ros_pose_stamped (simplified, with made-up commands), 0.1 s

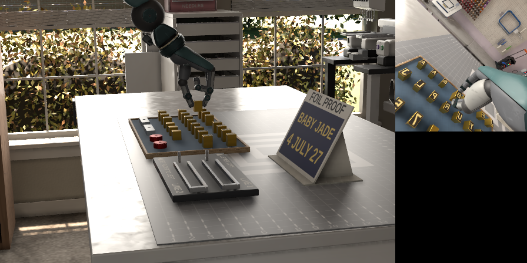R 68 -652 79, 0 0 -100, -1 -100 0, 6, tips 15 31 124, 15 61 125, 7 44 66. Base. Camera -1440 -342 348, 96 -19 -22, -20 -98 -2
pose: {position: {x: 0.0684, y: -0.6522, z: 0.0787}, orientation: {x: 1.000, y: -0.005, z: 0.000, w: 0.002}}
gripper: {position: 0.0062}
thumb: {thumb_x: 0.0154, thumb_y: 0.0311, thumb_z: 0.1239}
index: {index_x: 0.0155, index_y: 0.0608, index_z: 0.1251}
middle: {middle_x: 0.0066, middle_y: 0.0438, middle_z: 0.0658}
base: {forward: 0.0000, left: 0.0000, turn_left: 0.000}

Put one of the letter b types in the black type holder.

pose: {position: {x: 0.0731, y: -0.6146, z: 0.0796}, orientation: {x: 1.000, y: -0.001, z: 0.000, w: 0.002}}
gripper: {position: 0.0000}
thumb: {thumb_x: 0.0163, thumb_y: 0.0428, thumb_z: 0.1203}
index: {index_x: 0.0176, index_y: 0.0488, index_z: 0.1208}
middle: {middle_x: 0.0066, middle_y: 0.0438, middle_z: 0.0641}
